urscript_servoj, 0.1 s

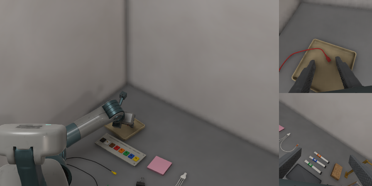R joints 58 23 -36 123 -123 84 2, 621 15 1169, 50 68 -53, 86 -45 24, 128. L joints -14 44 32 100 -160 79 46, 414 803 824, 29 54 -79, 89 -46 1, 54. Torso joints 736. Camera 129 -726 2207, 18 77 -61, 98 -22 1
servoj([1.0101, 0.3939, -0.6258, 2.1544, -2.1444, 1.4625, 0.0412]) # right
rq_move(0) # right
servoj([-0.2471, 0.7761, 0.5627, 1.7449, -2.7919, 1.3785, 0.8056]) # left
rq_move(147) # left
set_torso([0.736])

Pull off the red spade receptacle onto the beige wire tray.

servoj([1.0114, 0.3941, -0.6251, 2.1550, -2.1432, 1.4636, 0.0422]) # right
servoj([-0.3062, 0.8190, 0.5849, 1.8403, -2.6807, 1.5074, 0.8589]) # left
